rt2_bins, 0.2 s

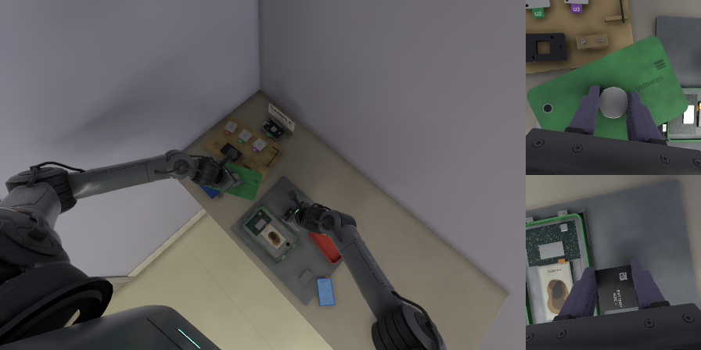R 428 67 58, 7 42 -91, 99 -16 0, 46. L 409 304 123, 39 -12 -91, -30 -95 -1, 37. Base. Camera 206 32 983, 30 21 -93, 57 -82 0

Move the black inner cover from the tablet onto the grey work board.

0 141 116 117 129 127 128 159 128 128 128 128 128 128 182 128 128 128
